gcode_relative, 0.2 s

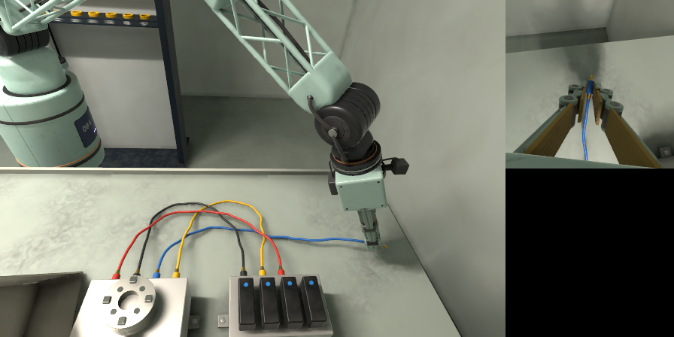R 1022 -575 61, 42 -11 -90, -27 -96 0, 14. Camera 683 -938 599, 8 75 -66, 100 -6 6

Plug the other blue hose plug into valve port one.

G91 G1 X-23.6 Y-0.6 Z4.9 A0.2 B-0.1 C-9.7 S0.0
